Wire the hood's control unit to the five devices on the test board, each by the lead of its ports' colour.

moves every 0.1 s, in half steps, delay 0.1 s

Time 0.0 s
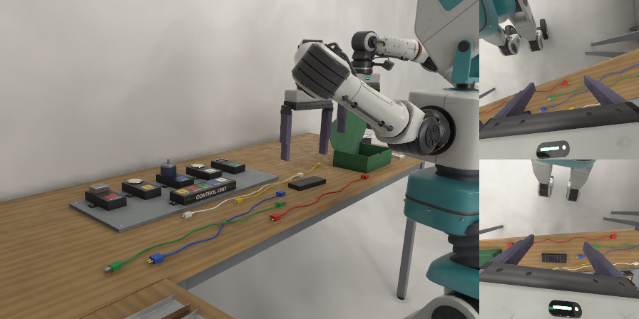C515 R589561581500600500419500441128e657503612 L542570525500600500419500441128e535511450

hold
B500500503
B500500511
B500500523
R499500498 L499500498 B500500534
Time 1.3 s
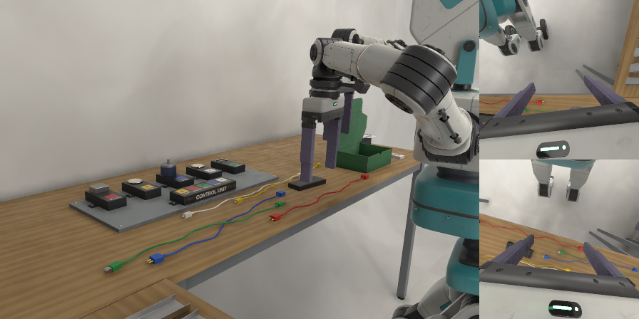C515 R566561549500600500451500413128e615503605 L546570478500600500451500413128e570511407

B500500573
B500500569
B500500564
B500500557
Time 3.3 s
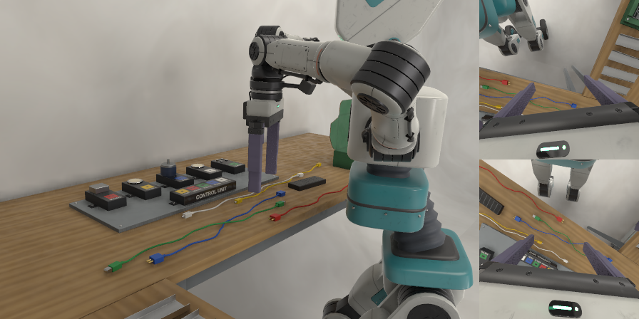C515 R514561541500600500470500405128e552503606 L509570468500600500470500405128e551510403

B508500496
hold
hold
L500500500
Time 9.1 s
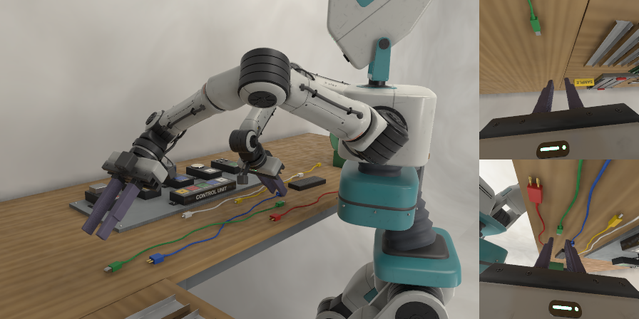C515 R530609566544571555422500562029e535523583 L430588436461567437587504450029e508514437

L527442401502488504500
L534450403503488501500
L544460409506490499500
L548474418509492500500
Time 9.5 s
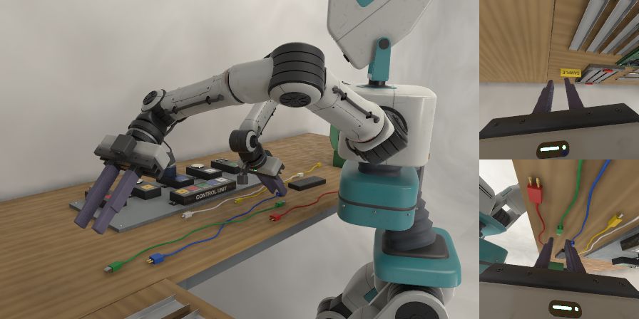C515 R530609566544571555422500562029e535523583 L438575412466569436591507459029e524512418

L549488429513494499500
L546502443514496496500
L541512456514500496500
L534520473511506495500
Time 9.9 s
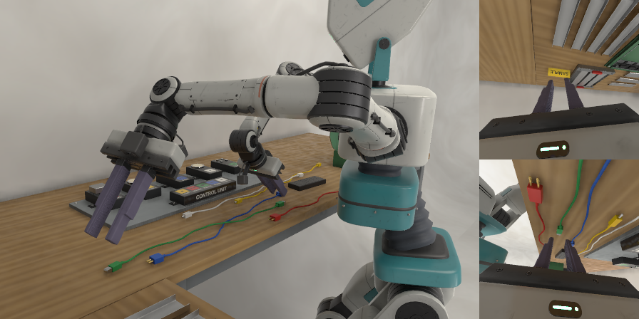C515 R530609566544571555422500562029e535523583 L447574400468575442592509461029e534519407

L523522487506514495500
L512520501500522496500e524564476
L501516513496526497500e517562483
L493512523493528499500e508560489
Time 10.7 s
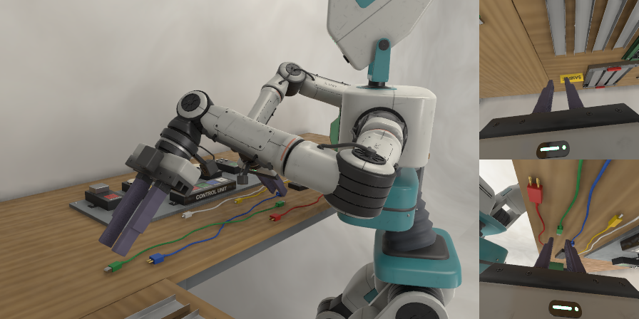C515 R530609566544571555422500562029e535523583 L447579409450575456570505428029e541550398

L474486563490528507500e475550518
L475480560490526507500e475538518
L476476557493524508500e475528518
L479474554493522508500e477522517
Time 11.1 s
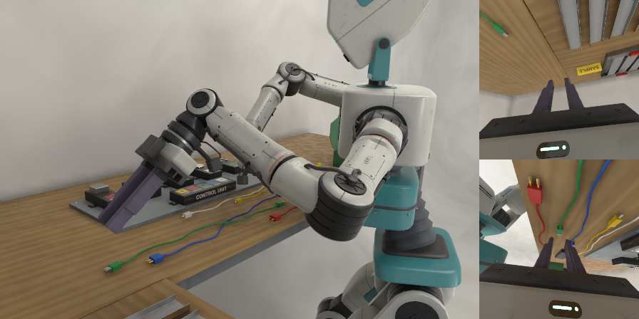C515 R530609566544571555422500562029e535523583 L442576421439569462555503417029e536558401

L483474548493518508500e479518516
L488478541494514507500e481514516
L490482531495512504500
L492486521495508504500
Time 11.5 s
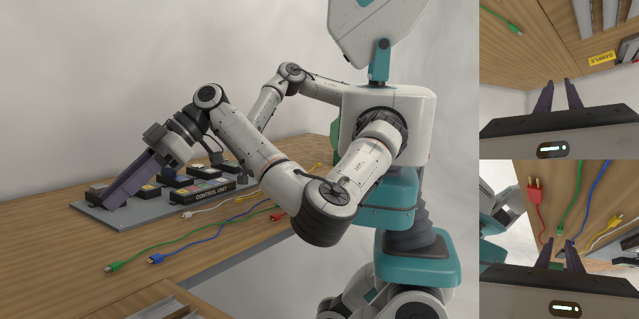C515 R530609566544571555422500562029e535523583 L438570431431564467544501410029e531562405

L497492512497504504500
hold
hold
hold
hold
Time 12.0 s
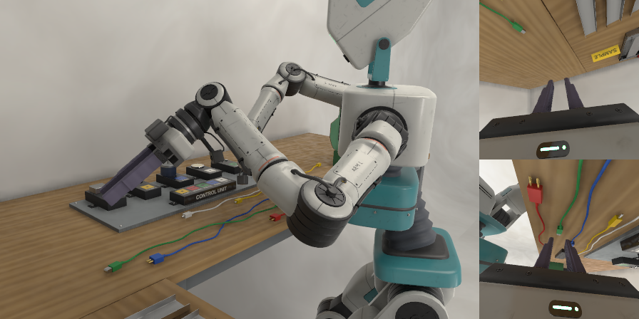C515 R530609566544571555422500562029e535523583 L438569433429562468541500409029e530563406

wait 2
L501500497
hold
L500500500
hold
L499504503
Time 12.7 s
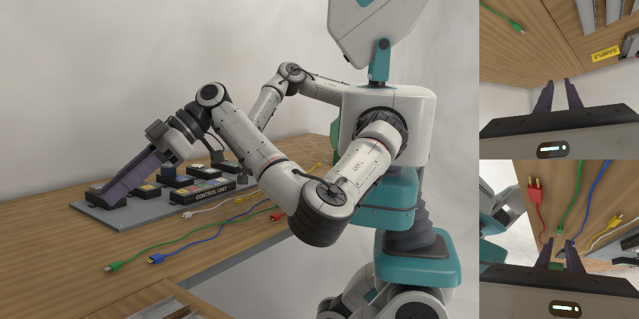C515 R530609566544571555422500562029e535523583 L438569433429562468541500409029e531562406

L497512508502496499500
L494524516501490497500e476514520
L491544528503484496500e464516532
L488560541503476496500e454520543
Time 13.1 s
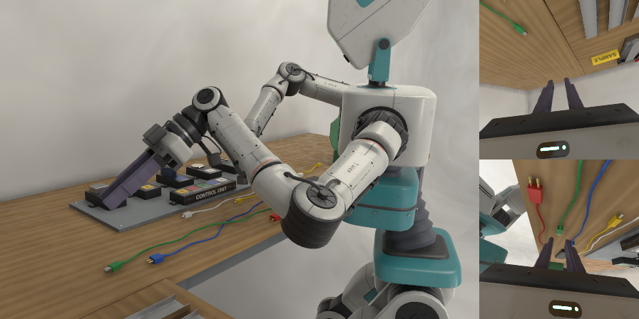C515 R530609566544571555422500562029e535523583 L437573436432564465546500411029e528564408

L485576553505470496500e440516561
L484584565504466494500e434508571
L486588568504464494500e434500577
L487586566505466496500e443498577
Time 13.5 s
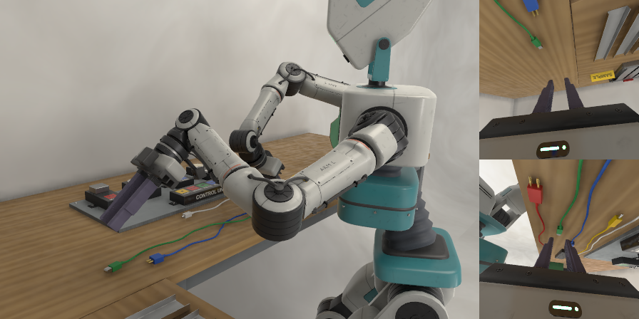C515 R530609566544571555422500562029e535523583 L433593450447568450569500428029e512567426

L489578556505472496500e455496569
L492564545505478496500e467496557
L496544530504486498500e480498538
L498528519502492499500e490496520
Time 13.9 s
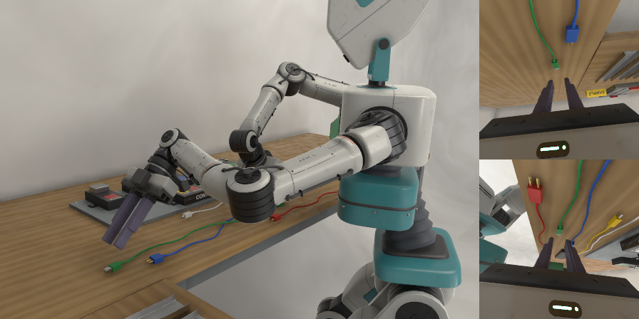C515 R530609566544571555422500562029e535523583 L431607460458570442581500441029e504567439

L499514507e493494510
L499506503502500499500e498494501
L500502500
hold
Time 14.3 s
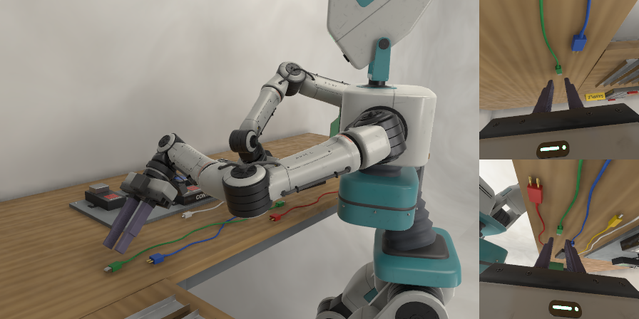C515 R530609566544571555422500562029e535523583 L431609461460571442582500443029e503566440

hold
R502512499 L503512501e497494499
R504524498500502500500 L505526502500498500500e497492499
R502534499 L505536502e498496501
R502540499e491538504 L505540502499498498500e499498503
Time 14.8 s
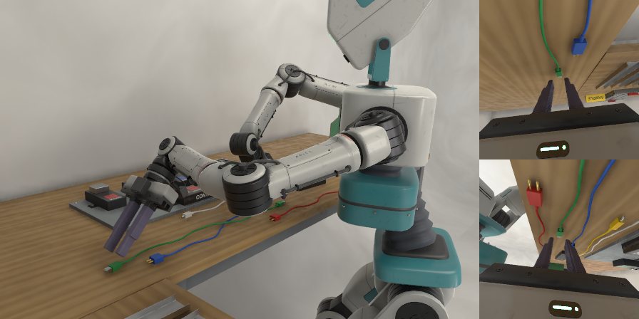C515 R531613565544571555422500563029e534526583 L432613461460571442582500443029e502565440

R502534499e491540509 L503534501e497496504
R500522500e494528507 L501522502e500496500
hold
R500504500 L502506499
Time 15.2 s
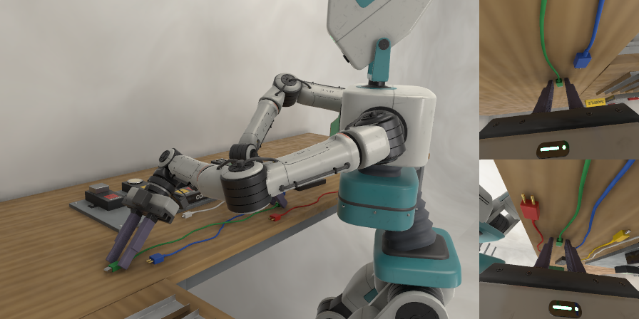C515 R531618565545571555422500563029e532532584 L432618462460571441583500444029e502564440

hold
R500504500499502498471 L500506500502500499471
Le499494498
hold
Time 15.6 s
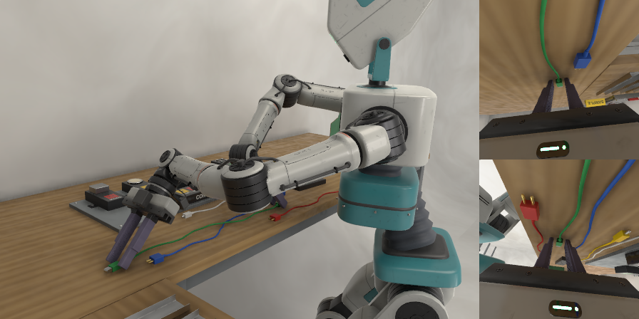C515 R531618565545570555423500564029e532532584 L432618462460571442583500444029e502564440

L500506500499500498500
hold
hold
hold
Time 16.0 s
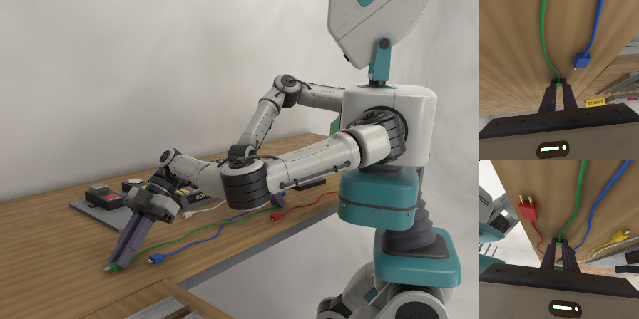C515 R531618565545570555423500564015e532532584 L432618462461571441583500444015e502563440

Le499492498
hold
Le499492498
hold
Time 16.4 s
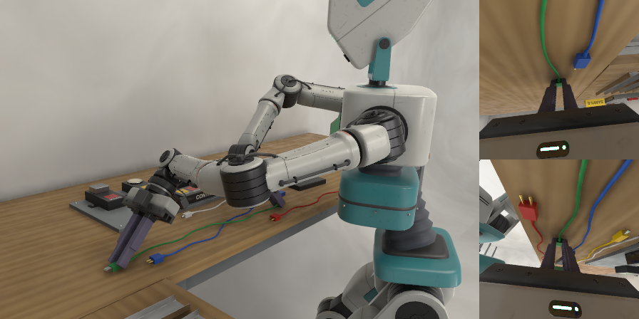C515 R531618565545570555423500564015e532532584 L432618462461571441583500444015e501561440

hold
R502496499 L500498500e498486496
R502488499498500501500 L501488502502500499500e496480497
R498468505498502505500 L504466509504498500500e494472501
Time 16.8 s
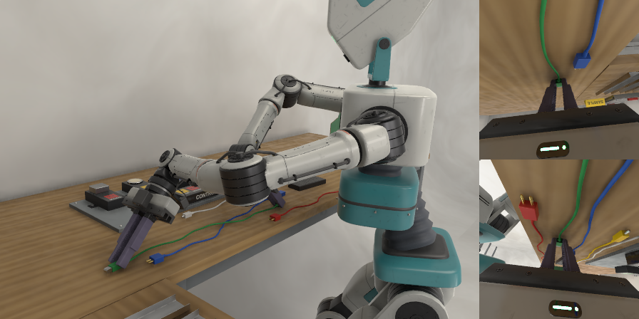C515 R531618565545570555423500564015e532532584 L432618462461571441583500444015e501560440

R496450511497506508500 L509448520509496500500
R492430521498512514500 L516430534515490500500e492458506
R488416530499516521500 L523418549520486500500e490438511
R481406540497520528500 L530410565525482502500
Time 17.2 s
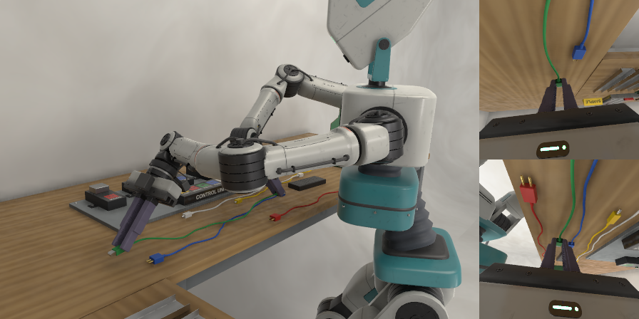C515 R529605569542576550427495568015e537518594 L435605468464576446586505449015e499549441

R476404549497526532500 L535410574530478504500
R473412557497530537500 L537418584533476505500e498398525
R469422561499532540500 L538426591535476504500e506376526
R465436567498532543500 L541432598539472504500e506420528
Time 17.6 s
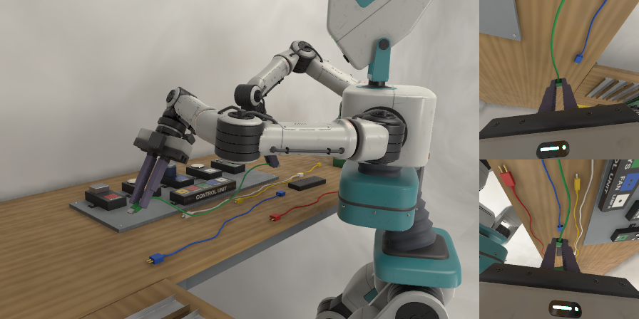C515 R524587578531585542443481580015e547504606 L441589483468585458592516463015e498536445

R460450571499534545500 L541448607544470504500e502462528
R457466573497534546500 L538462615545470506500e497482528
R456478576498534547500 L538472619546470505500
R457488578498536547500 L538484624546468505500
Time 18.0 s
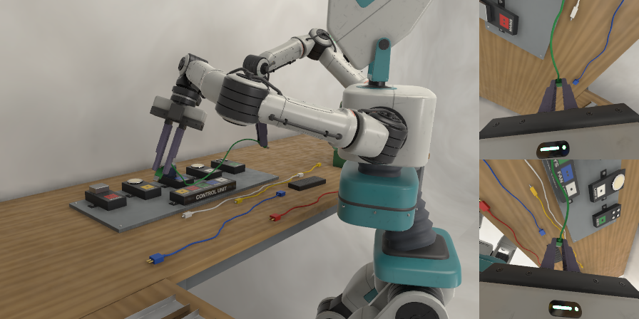C515 R516575594510594534475469592015e562495621 L450576506471594479596527492015e499524452

R456498580498536547500 L537494626549468506500
R456506585497534546500 L534502630549468506500
R456510585497534546500e548530559 L530508627549466506500
R457516588498534547500e541550565 L528516626549466506500
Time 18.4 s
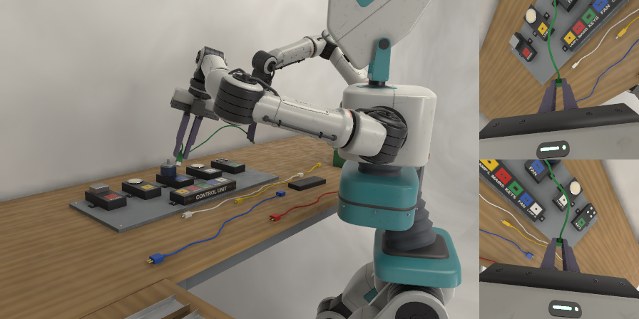C515 R505575614482593532517471594015e578498638 L460574538468594510591528530015e496527460

R460524589498534547500e539562566 L527522624551466505500
R461532591498534547500e536572563 L526532622551466505500
R463538592497534546500e533572553 L521538616549468506500
R470538582499530540500e526568541 L518542600544472508500
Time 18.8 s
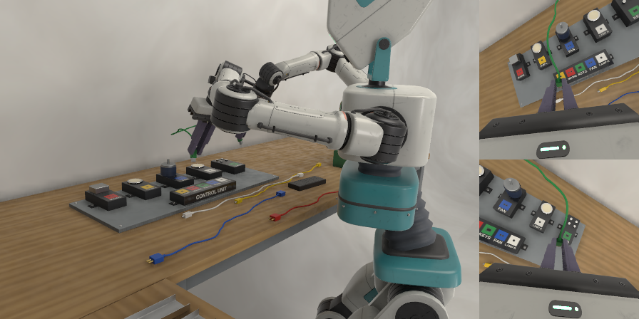C515 R497580632461585537546483587015e584509648 L465579562460586532580516558015e495532467

R477534568500524533500e518558529 L514538582536476507500
R483526550502518523500 L509528558525484506500
R490518531502510514500 L506518532515490504500
R496508515502504508500 L502508514
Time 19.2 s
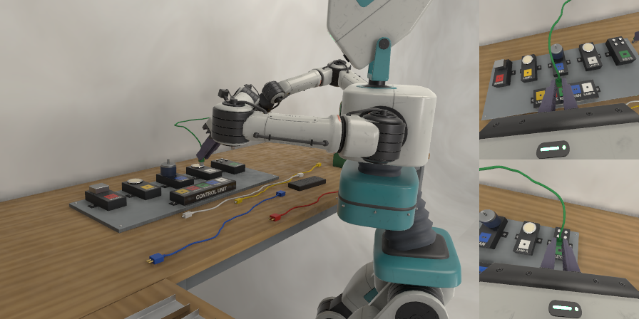C515 R491587647449574545564498576015e588521655 L468587581449573545568502573015e494541476

R498502505502502504500 L501504506503498501500
hold
hold
L499500498
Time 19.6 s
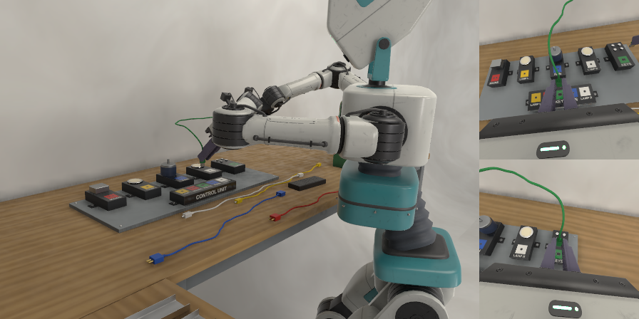C515 R490588649447571547566500575015e589523656 L469588583447571547566499575015e494543477

hold
hold
R504510500 L501512497
R509522500e506522508 L501524493
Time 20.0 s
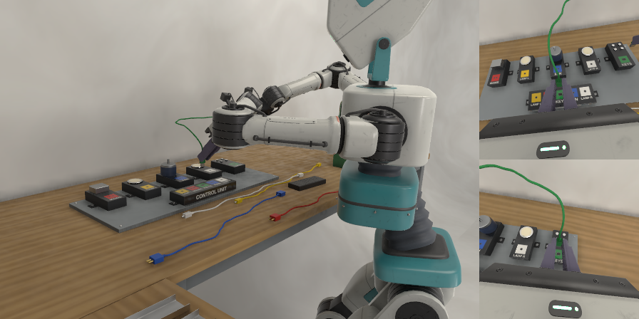C515 R491589649447571547566500575015e589523656 L469589583447571547566500575015e494543477

R511536499498500501500e507532510 L502538490500502500500
R512544501 L501546488
R509542500 L500544491
R504534500 L503536496
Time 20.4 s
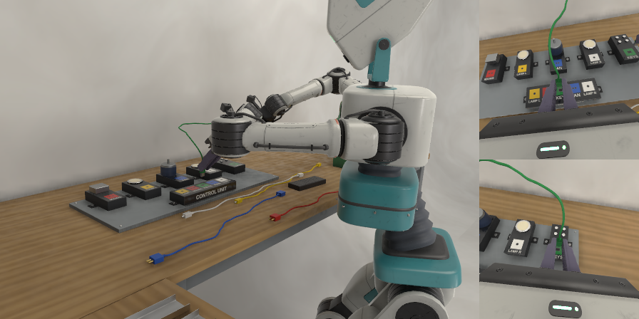C515 R493597649447571546566500575015e590528657 L469597581448571547567500575015e494547475

R503526501 L502526499
R500516500 L500518500e500500500
R500512500 L500512500e500498500
R500512500499500498500 L500510500
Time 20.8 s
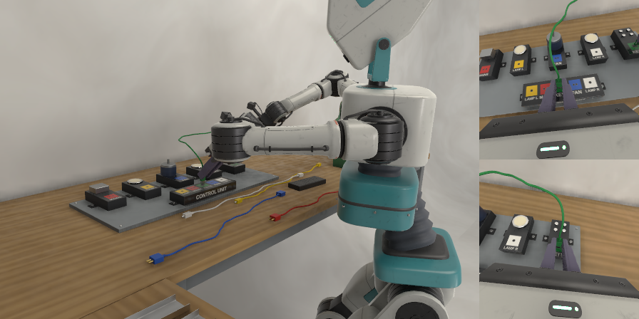C515 R493602650447571546566501575015e589530658 L469602581448571547567500575015e494550475

R500510500 L500510500
R501510497 L500510500
R502510499 L501512497
R504516498 L503516496497500499500
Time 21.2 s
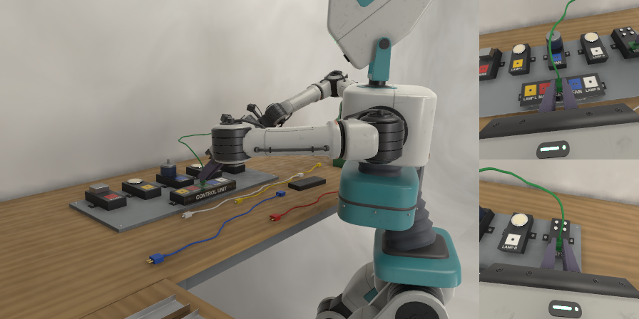C515 R493604649447571546566500575015e588531658 L469603581447571547567500575015e494551475

R505526496496500497500 L505528496496500495500
R506536495496500495500 L506540493
R508540494494500492500 L507544492493500494500
R510548493 L507552492490500489500
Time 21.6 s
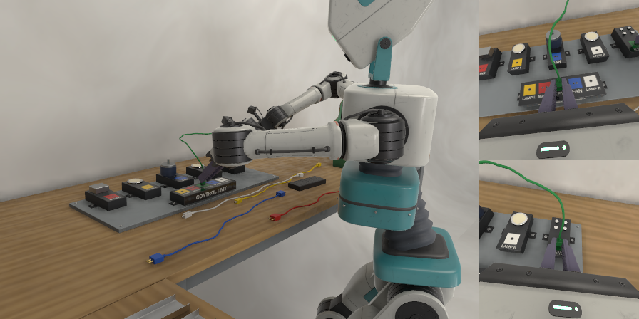C515 R493605649446570547566501575015e588532658 L469605581446569548567500574015e494552474

R510544493 L507552492
hold
hold
hold
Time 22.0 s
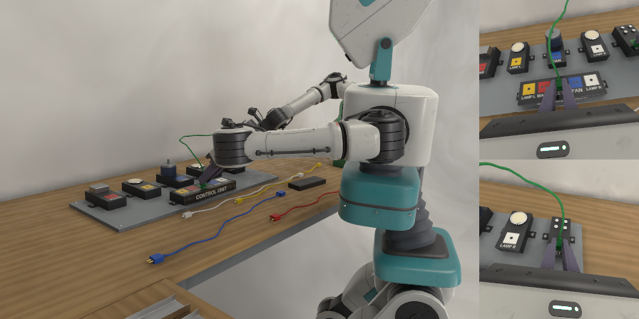C515 R493606649446570547566501575015e587533658 L469606581447570548567500574015e494553475

R506532495 L506534493492500493500
R505522496494498492500 L505522496
R504508498496498495500 L502510499496500495500
R502498499498500496500 L500498500
R502496499498500496500 L500496500
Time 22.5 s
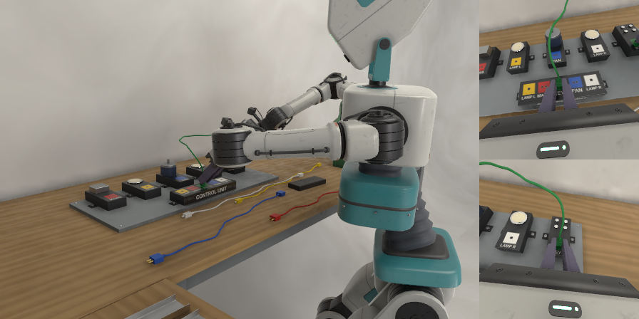C515 R493606649446571546566501575015e588533658 L469606581447570547567500575015e494553475

hold
L502494499501500502500
hold
hold
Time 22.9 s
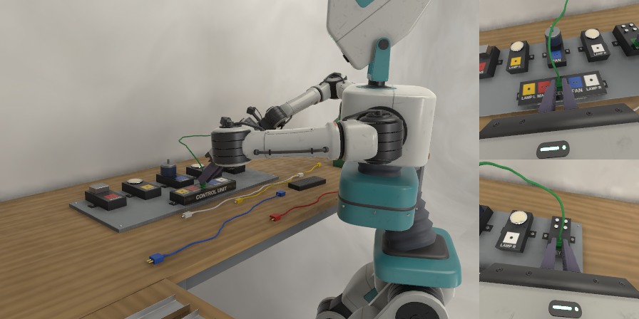C515 R493606649447572546566500575015e588533658 L469606581448572547567500574015e494552475

R502496499500500500510 L502496499500500500510
hold
hold
hold
hold
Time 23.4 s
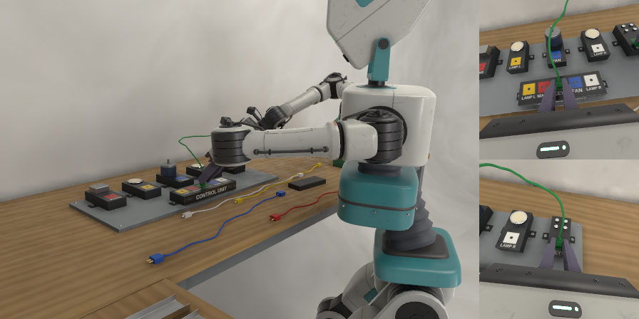C515 R493606649447572546566500575025e588533658 L469605581448571547567500574025e494552475

R500500500 L499502498
R500500500 L499502498
R505488496e501488497 L506490493
R512474488 L512474488
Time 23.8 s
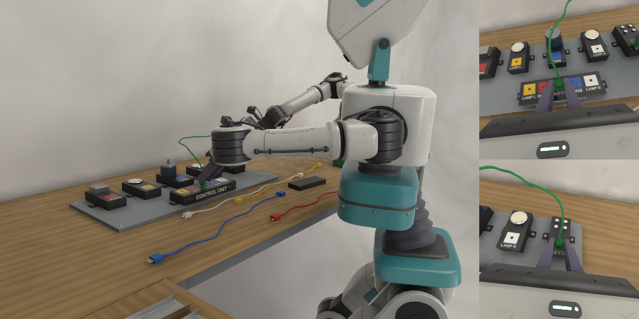C515 R494605649447572546566500575025e588532658 L469605580448572547567500574025e494552475

R520458477500498496500 L518456476497502499500e497464484
R526442470500494491500 L521440464491506500500e496452473
R531430457500488485500e510478498 L521428446481512498500e500442462
R533424447500482476510e504456489 L515424429474518497510e506432455
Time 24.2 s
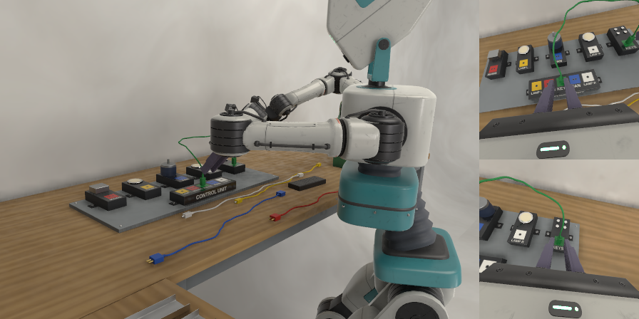C515 R498594644449574544563498577025e591528658 L474594574450574545569503572025e494545471

R532434441501476464500 L505432416463526497500e509432454
R530440436504470456500 L495440408454532497500e512440455
R530454436505466454500 L490452403453536498500
R533464438503466454500 L488462398451536499500
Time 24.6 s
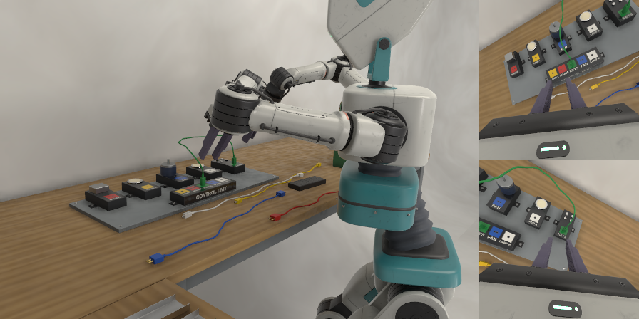C515 R507579628466587536539478590035e587514652 L474578552460587529585522549035e496529458

R534472440502466453500 L486474394450536497500
R535480442504464452500 L484482395450536497500
R536490446505464454500 L481492392451536499500
R537498447505466454500 L478500391451536499500
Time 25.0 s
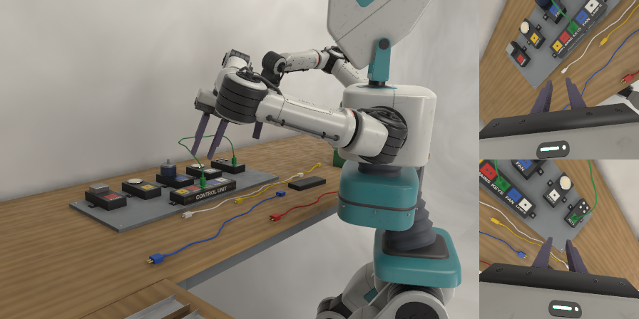C515 R514574617487594533508468594035e580509646 L471573532466594509593532517035e498524453

R536504450504466452500 L476508392451536499500
R535512453502464453500e448488454 L472516392449536499500e512482474
R536522454503464454500e451482448 L471528394451536499500e515480475
R536534459503466454500e446494446 L470538397453534498500e510498473
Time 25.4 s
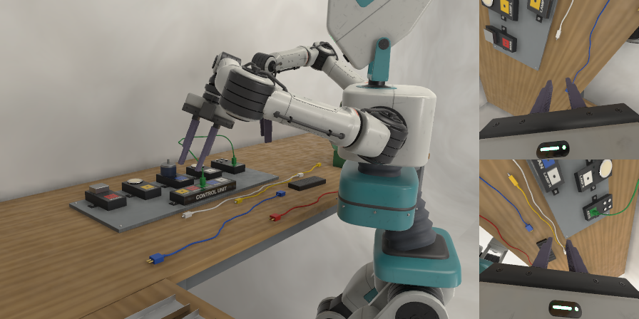C515 R522576606512593535470469590035e568505637 L466576508466592483593531478035e501522446

R532550461503466454500e441506444 L468554402453534498500e503516474
R529566462503466454500e436516437 L467568410455532499500e502524477
R526580466502468457500e430540440 L467578416458530500500
R523588469504470461500e431560446 L471584423462528500500
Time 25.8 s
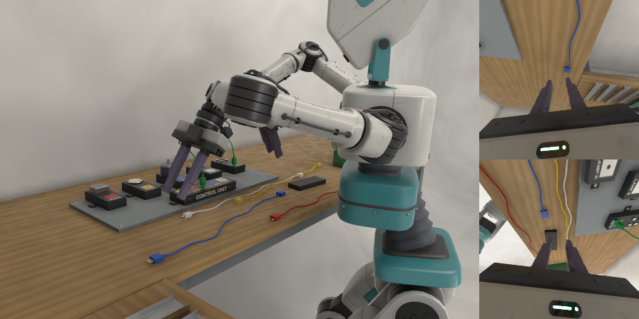C515 R529588597533583544439483577035e554506623 L459589486460583461583516447035e503524440

R517584475505474467500e440566451 L474580439470522501500
R512572479503480474500e454560458 L480568452476518500500
R509552487501488482500e470544470 L486548469483512501500
R506534493500492491500 L492528482489508501500
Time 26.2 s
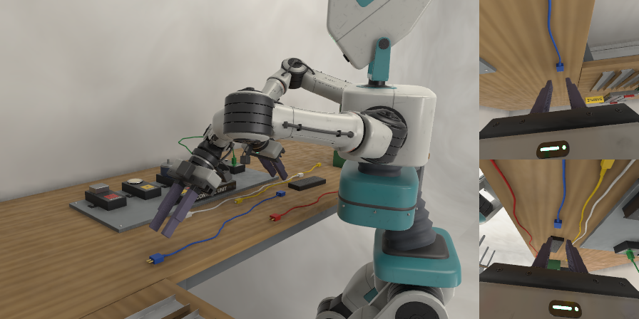C515 R533606591544572554423499564035e540522610 L453606473452572450573501432035e502532438

R503516496500496496500 L497514493
R501506497 L500506496
hold
hold
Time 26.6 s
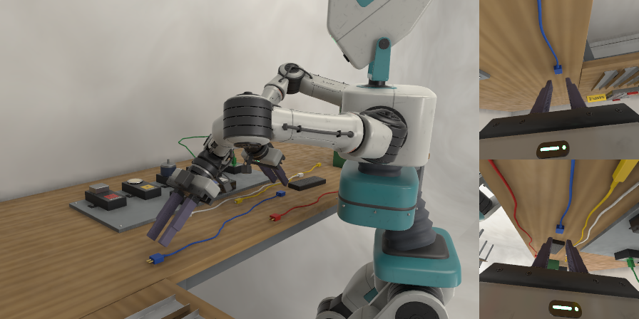C515 R533609591545571555422500563035e538524609 L453608471451571450572500430035e502533437

hold
hold
R500512500 L501512502498500501500
R501526497 L501526502498502501500
R501536497500502500500 L503538501
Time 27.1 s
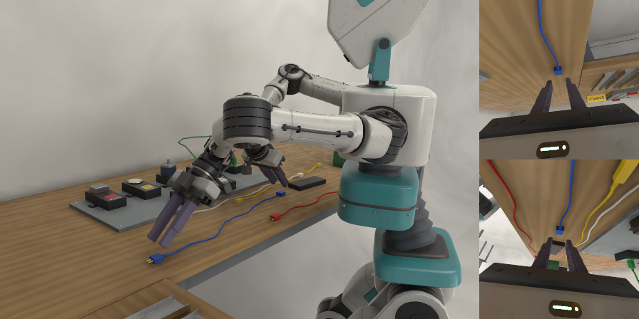C515 R533610591544571555422500563035e538524609 L453610472451571449572500430035e501533438

R501540497 L503542501
R499534498 L503534501
R499522498 L500522500
R500510500 L500510500501502502500
